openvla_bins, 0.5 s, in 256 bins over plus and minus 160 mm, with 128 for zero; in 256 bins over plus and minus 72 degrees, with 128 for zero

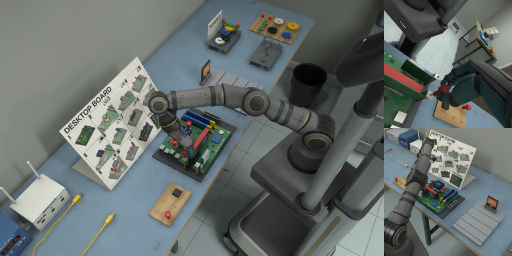R -25 83 1224, -1 61 79, 74 54 -40, 14, tips 13 26 104, 20 51 106, 5 53 105. Base. Camera 1157, 0 -61 -79

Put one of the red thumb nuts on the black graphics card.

129 130 132 128 130 127 0 128 128 128 128 128 128 128 128 128 128 128 128
